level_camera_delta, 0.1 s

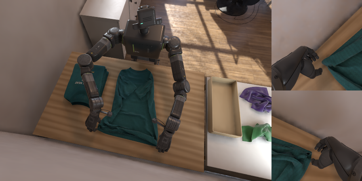R -282 992 169, 0 100 0, -45 0 -89, 35, tips 15 22 124, 21 72 125, 4 72 125, -13 72 122, -28 74 109. L 149 1002 54, -1 100 -2, 38 2 93, 36, tips 15 -21 124, 21 -72 126, 4 -72 125, -13 -72 122, -28 -75 109. Base. Camera 1070, -1 92 40, 100 1 0

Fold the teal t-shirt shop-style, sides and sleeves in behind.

R500502499500500500499t500500500i500500500m500500500r500500499l500500500 L500503498499500501501t500500500i500500499m500500500r500500500l500500500
